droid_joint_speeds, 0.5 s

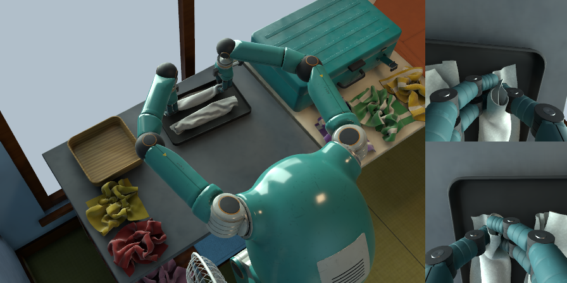R joints 112 44 -70 67 86 -89 -131, 643 -112 818, 6 1 -100, -100 2 -6, 0, tips 0 -9 146, 12 -2 146, -12 4 147. L joints 114 44 -74 64 -91 88 44, 653 121 820, 6 0 -100, 100 -1 6, 0, tips 0 6 147, 12 -6 148, -12 -5 148. Torso joints 350. Base. Camera -393 620 2466, 43 -29 -85, -53 -85 2

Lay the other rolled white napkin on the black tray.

[0.05, -0.27, 0.01, -0.64, 0.19, -0.28, -0.35, 1.00, 0.000, 0.000, 0.000, 0.000, 0.000, 0.000, 0.000, 0.000, 0.000, 0.04, -0.30, -0.01, -0.67, 0.18, 0.29, -0.37, 1.00, 0.000, 0.000, 0.000, 0.000, 0.000, 0.000, 0.000, 0.000, 0.000, 0.000, 0.000, 0.000, 0.000]
